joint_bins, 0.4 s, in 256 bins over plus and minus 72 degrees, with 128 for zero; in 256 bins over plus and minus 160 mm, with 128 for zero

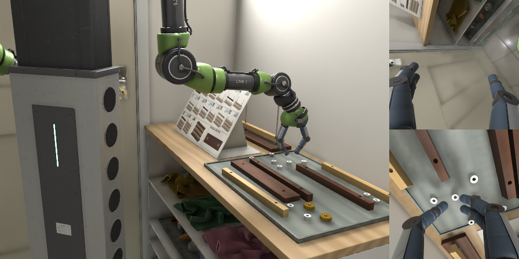R joints 54 -5 90 -14 -47 -158, 306 -565 63, 0 0 -100, -35 94 0, 22, tips 0 -20 145, 12 19 146, -12 18 147. L joints -9 -48 111 0 -53 -1, 237 193 66, 76 -13 -64, -63 11 -77, 126, tips 0 75 145, 12 -74 147, -12 -74 147. Torso joints 790. Base. Camera -929 -583 475, 92 27 -28, 29 -96 2

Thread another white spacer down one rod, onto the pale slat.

128 129 124 127 131 130 45 128 128 128 128 128 128 128 128 128 128 128 128 128 128 128 255 128 128 128 128 128 128 128 128 128 128 128 128 128
